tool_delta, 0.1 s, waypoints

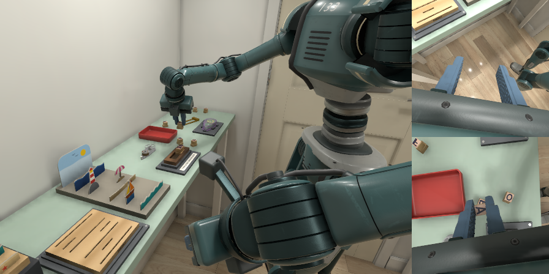R -81 337 886, 9 88 46, 98 -1 -18, 17. L 21 303 288, -28 74 61, 90 0 43, 52. Base. Camera 438, 2 41 91, 100 -5 0

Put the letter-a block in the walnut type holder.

R491501491485500530484 L500500500 B500500500
